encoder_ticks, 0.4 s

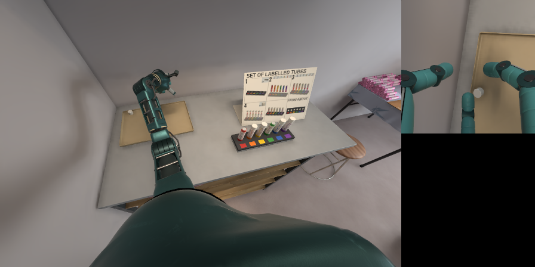R joints -5 52 73 -42 -57 -146, 775 -56 185, 53 -31 -79, -68 39 -62, 46, tips 0 -31 152, 27 16 153, -28 16 152. Torso joints 605. Base. Head -18 53. Camera 100 -23 641, 56 -19 -80, -32 -95 0
1994,2634,2874,1569,1404,390,46,0,-31,152,27,16,153,-28,16,152,605,0,0,2048,1839,2657

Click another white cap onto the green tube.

1933,2730,2648,1498,1518,505,46,0,-31,152,27,16,153,-28,16,152,605,0,0,2048,1839,2657
